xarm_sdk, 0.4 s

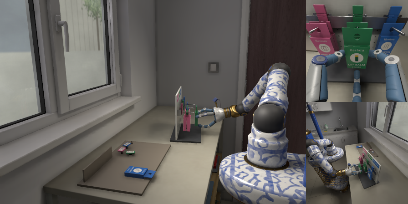R 387 -445 945, 96 15 -23, 2 -88 -47, 65, tips 0 -39 147, 33 19 147, -39 22 147. Base. Camera 174 983 1351, 32 -92 -21, -95 -33 -2
arm.set_servo_cartesian([386.8, -444.5, 945.2, -116.1, -58.3, -58.5])
arm.set_gripper_position(386)
arm.move_thumb(0.0, -38.6, 146.9)
arm.move_index(32.6, 18.7, 146.7)
arm.move_middle(-38.8, 22.2, 147.0)
base.move(0.0, 0.0, 0.0)

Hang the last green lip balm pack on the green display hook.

arm.set_servo_cartesian([416.2, -440.5, 945.2, -116.0, -58.3, -58.8])
arm.set_gripper_position(297)
arm.move_thumb(0.0, -31.0, 145.2)
arm.move_index(25.8, 8.8, 144.0)
arm.move_middle(-38.8, 22.0, 146.8)
base.move(-0.2, -0.1, 0.0)
